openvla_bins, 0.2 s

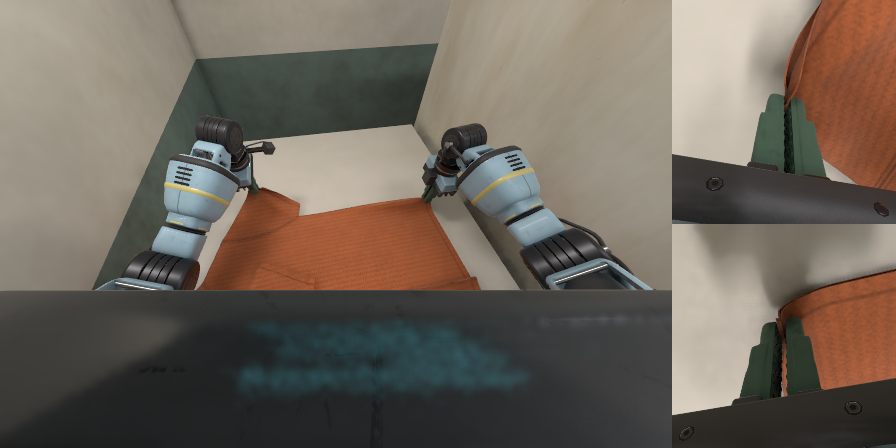R 280 -81 703, -6 52 85, 18 84 -51, 6. L -242 -106 678, 2 40 92, 17 90 -40, 3. Base. Head 0 54. Camera 714, 0 -58 -81

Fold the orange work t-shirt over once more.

128 127 122 137 128 130 17 129 124 112 145 126 129 2 128 128 128 128 128
